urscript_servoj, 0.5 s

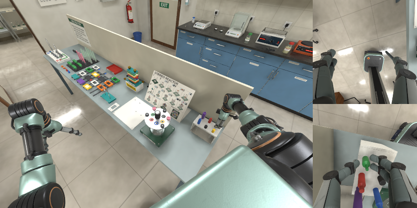R joints 12 49 41 53 -74 -162, 356 -667 141, -4 5 -100, -56 83 6, 23, tips 0 -21 145, 12 19 147, -12 20 147. L joints 39 -2 73 -2 -112 91, 603 217 322, 0 0 -100, 0 -100 0, 126, tips 0 75 145, 12 -74 147, -12 -74 147. Torso joints 933. Base. Head -29 47. Camera 124 -41 908, 59 -33 -74, -49 -87 0
servoj([0.2175, 0.8638, 0.7204, 0.9228, -1.2842, -2.8251]) # right
rq_move(209) # right
set_thumb([0.000, -0.021, 0.145]) # right
set_index([0.012, 0.019, 0.147]) # right
set_middle([-0.012, 0.020, 0.147]) # right
servoj([0.6813, -0.0427, 1.2755, -0.0333, -1.9505, 1.5850]) # left
rq_move(0) # left
set_thumb([0.000, 0.075, 0.145]) # left
set_index([0.012, -0.074, 0.147]) # left
set_middle([-0.012, -0.074, 0.147]) # left
set_torso([0.933])
set_base([0.000, 0.000, 0.0000])
set_head([-0.5089, 0.8274])

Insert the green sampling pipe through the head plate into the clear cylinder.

servoj([0.2135, 0.8647, 0.7255, 0.9234, -1.2842, -2.8216]) # right
rq_move(240) # right
set_thumb([0.000, -0.012, 0.145]) # right
set_index([0.012, 0.011, 0.147]) # right
set_middle([-0.012, 0.011, 0.147]) # right
set_base([0.000, 0.000, -0.0003])
set_head([-0.5115, 0.8265])
